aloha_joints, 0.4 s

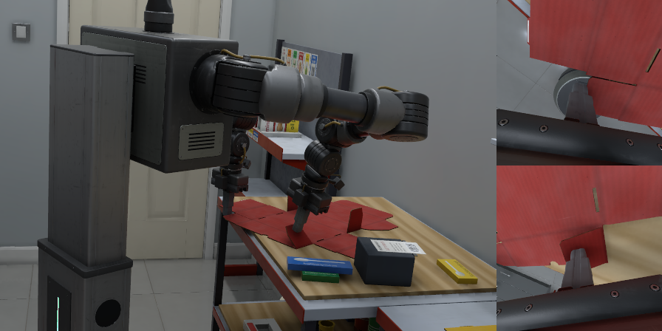R joints 84 29 -108 112 -57 -9 -13, 443 -121 57, -1 27 -96, 3 -96 -27, 0. L joints 87 19 -118 109 -63 -12 0, 436 150 22, 0 0 -100, 3 -100 0, 0. Torso joints 806. Base. Camera -795 -1184 599, 68 70 -23, 73 -68 8
[1.516, 0.328, -2.066, 1.900, -1.100, -0.211, -0.009, 0.00, 1.460, 0.502, -1.877, 1.950, -0.999, -0.165, -0.224, 0.00, 0.806, 0.000, 0.000, 0.000]

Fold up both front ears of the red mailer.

[1.515, 0.328, -2.066, 1.899, -1.099, -0.211, -0.010, 0.00, 1.387, 0.488, -1.879, 1.895, -0.933, -0.201, -0.290, 0.00, 0.806, 0.000, 0.000, 0.000]
